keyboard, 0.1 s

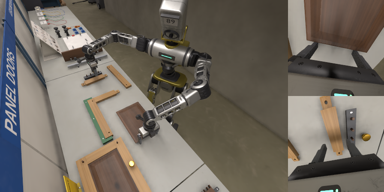R -410 744 957, 0 100 0, -59 0 80, 63. L 37 808 405, 0 100 0, 84 0 55, 110. Base. Camera 825, 1 73 68, 100 -1 0

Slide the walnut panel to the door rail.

L> a13 w15
